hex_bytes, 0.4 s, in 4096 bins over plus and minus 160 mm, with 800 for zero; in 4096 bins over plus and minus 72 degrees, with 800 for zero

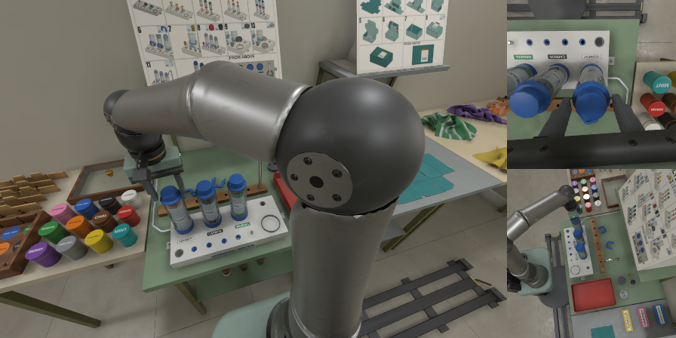R -222 389 324, 1 100 0, -93 1 -36, 57. Base. Camera 603, 0 69 73, 100 0 0

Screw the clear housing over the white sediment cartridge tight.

800800800800800800AAD800800800
